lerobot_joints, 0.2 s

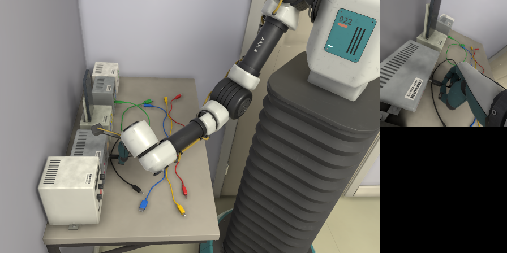R joints 25 6 63 -30 -106 138, 442 -401 36, 18 -20 -96, -77 -64 -1, 0, tips 17 37 106, 19 53 108, 6 44 65, -10 43 58, -22 41 52. Torso joints 457. Base. Camera 895 160 786, -62 -44 -65, -64 77 9
{"j1.pos": 25.2, "j2.pos": 5.8, "j3.pos": 63.1, "j4.pos": -30.5, "j5.pos": -105.9, "j6.pos": 138.4, "grip.pos": 0, "thumb_x.pos": 17.0, "thumb_y.pos": 37.1, "thumb_z.pos": 106.2, "index_x.pos": 18.9, "index_y.pos": 52.9, "index_z.pos": 108.2, "middle_x.pos": 6.4, "middle_y.pos": 44.0, "middle_z.pos": 64.8, "ring_x.pos": -9.7, "ring_y.pos": 42.6, "ring_z.pos": 57.8, "little_x.pos": -21.7, "little_y.pos": 40.9, "little_z.pos": 51.8, "t1.pos": 456.9, "forward.pos": 0.0, "left.pos": 0.0, "turn_left.pos": 0.0}

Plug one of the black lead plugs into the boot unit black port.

{"j1.pos": 26.5, "j2.pos": 6.3, "j3.pos": 61.3, "j4.pos": -30.1, "j5.pos": -105.2, "j6.pos": 138.4, "grip.pos": 0, "thumb_x.pos": 18.1, "thumb_y.pos": 43.0, "thumb_z.pos": 103.2, "index_x.pos": 19.9, "index_y.pos": 47.0, "index_z.pos": 105.3, "middle_x.pos": 6.4, "middle_y.pos": 45.0, "middle_z.pos": 63.8, "ring_x.pos": -10.7, "ring_y.pos": 42.6, "ring_z.pos": 56.8, "little_x.pos": -21.7, "little_y.pos": 41.9, "little_z.pos": 50.9, "t1.pos": 457.0, "forward.pos": 0.2, "left.pos": -0.1, "turn_left.pos": 0.0}
